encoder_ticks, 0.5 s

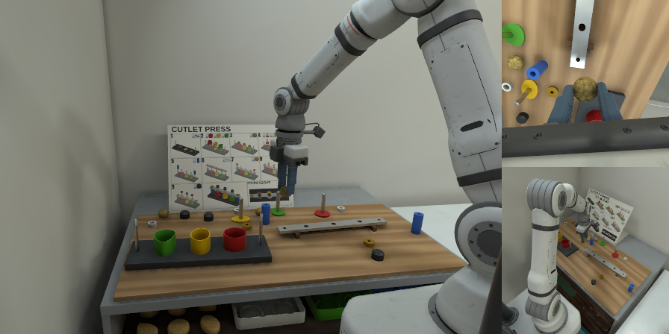R joints -23 21 110 0 49 100, 508 187 163, 1 0 -100, -97 -23 0, 31. Torso joints 511. Base. Camera -292 488 469, 93 -24 -29, -24 -97 3
1789,2289,3296,2044,2604,3182,31,511,0,0,2048

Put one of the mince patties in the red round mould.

1614,2334,3239,2047,2618,3289,29,511,0,0,2048
